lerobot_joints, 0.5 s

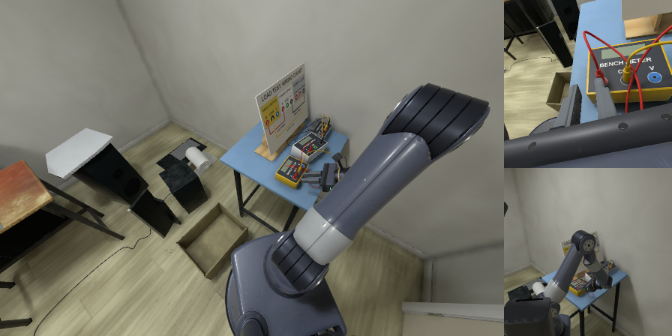R joints 63 41 106 52 76 -150, 344 -187 100, 52 67 -53, 79 -61 0, 21. Torso joints 469. Base. Camera 13 133 687, 59 -15 -79, -25 -97 0
{"j1.pos": 63.4, "j2.pos": 41.3, "j3.pos": 105.9, "j4.pos": 52.2, "j5.pos": 75.7, "j6.pos": -149.7, "grip.pos": 19, "t1.pos": 468.8, "forward.pos": 0.0, "left.pos": 0.0, "turn_left.pos": 0.0}

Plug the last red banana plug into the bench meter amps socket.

{"j1.pos": 63.2, "j2.pos": 19.6, "j3.pos": 115.1, "j4.pos": 39.7, "j5.pos": 71.1, "j6.pos": -137.4, "grip.pos": 64, "t1.pos": 468.7, "forward.pos": 0.1, "left.pos": 0.1, "turn_left.pos": 0.0}
